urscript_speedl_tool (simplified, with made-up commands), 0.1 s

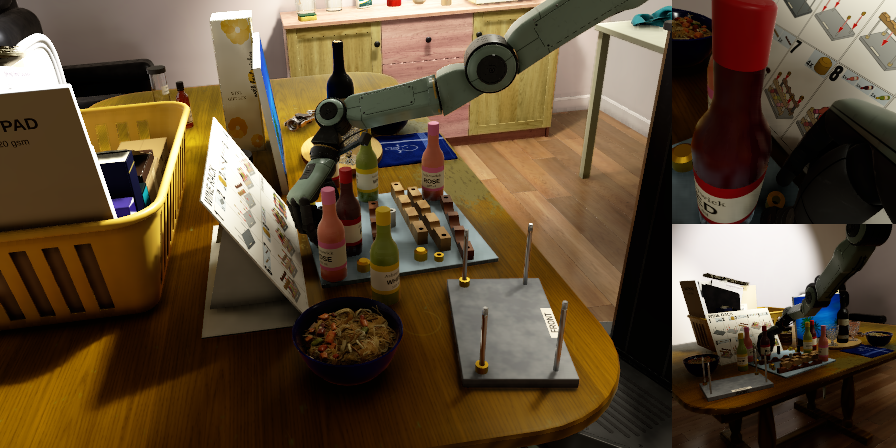R -58 629 1116, 24 93 -27, -75 0 -66, 13, tips 20 34 149, 20 79 151, 8 52 90, -13 49 79. Base. Camera 666, -3 47 88, 100 6 0

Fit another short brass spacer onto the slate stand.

speedl(in_tool([-0.004, -0.002, 0.024, 0.00, 0.00, 0.00]), a=5)
rq_move(227)
set_thumb([0.000, 0.000, 0.000])
set_index([0.000, 0.000, 0.000])
set_middle([0.000, 0.000, 0.000])
set_ring([0.000, 0.000, 0.000])
set_base([0.000, 0.000, 0.00])
